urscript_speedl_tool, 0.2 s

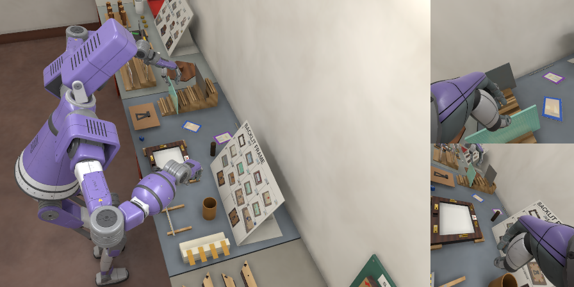R -47 1206 925, 4 100 8, 44 -9 89, 16, tips 15 32 125, 21 62 126, 4 62 125, -13 63 121. L -154 1215 1530, 19 96 -21, -94 12 -31, 22, tips 15 -28 124, 21 -65 125, 4 -65 125, -12 -66 122. Base. Camera 1388, 3 73 68, 100 -4 0

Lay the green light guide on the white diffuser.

speedl(in_tool([0.000, 0.000, 0.000, 0.00, 0.00, 0.00]), a=5) # right
rq_move(213) # right
set_thumb([0.000, 0.000, 0.000]) # right
set_index([0.000, 0.000, 0.000]) # right
set_middle([0.000, 0.000, 0.000]) # right
set_ring([0.000, 0.000, 0.000]) # right
speedl(in_tool([-0.018, -0.007, -0.001, -0.03, -0.01, -0.01]), a=5) # left
rq_move(197) # left
set_thumb([0.000, 0.000, 0.000]) # left
set_index([0.000, 0.000, 0.000]) # left
set_middle([0.000, 0.000, 0.000]) # left
set_ring([0.000, 0.000, 0.000]) # left
set_base([0.000, 0.000, 0.00])
